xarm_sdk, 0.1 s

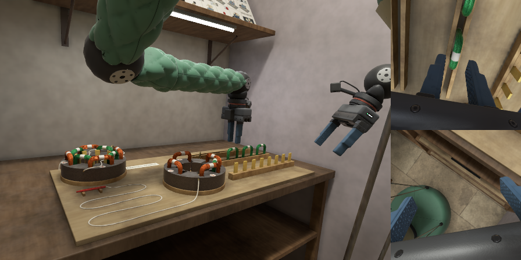R 413 -193 994, 27 47 -84, 86 -51 0, 110. L 732 -105 948, 0 0 -100, -98 -20 0, 28. Base. Camera -12 406 1115, 89 -42 -15, -42 -91 6
right.set_servo_cartesian([413.1, -193.3, 994.5, -179.7, -33.1, 59.2])
right.set_gripper_position(850)
left.set_servo_cartesian([731.9, -105.1, 948.3, 179.8, 0.1, -78.4])
left.set_gripper_position(213)
base.move(0.0, 0.0, 0.0)

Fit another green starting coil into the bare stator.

right.set_servo_cartesian([413.4, -193.7, 994.4, -179.6, -33.1, 59.2])
left.set_servo_cartesian([731.8, -104.9, 938.1, 179.8, 0.1, -78.4])
base.move(-0.1, 0.0, 0.0)
